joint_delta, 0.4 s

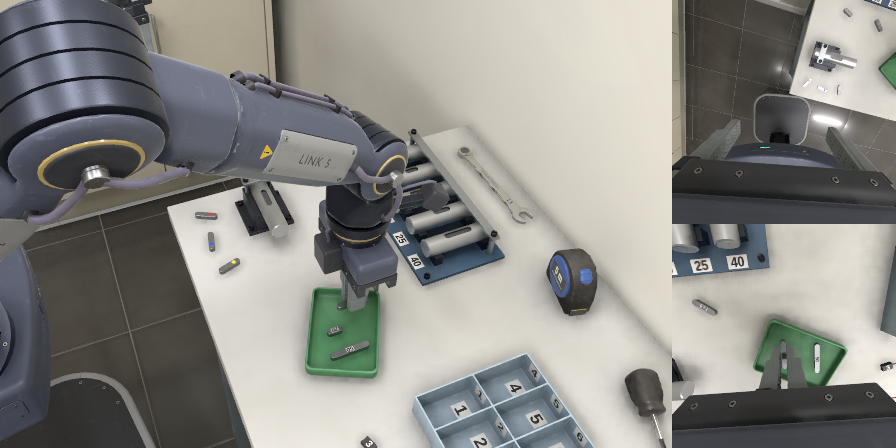R joints 19 36 10 93 -33 53 20, 494 -312 44, 0 0 -100, -17 -99 0, 7. L joints -41 23 0 92 -15 78 45, 377 7 256, 0 0 -100, 0 -100 0, 110. Torso joints 522. Camera 199 -710 699, 38 57 -73, 84 -54 2

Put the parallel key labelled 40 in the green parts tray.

R502524489506489469508493
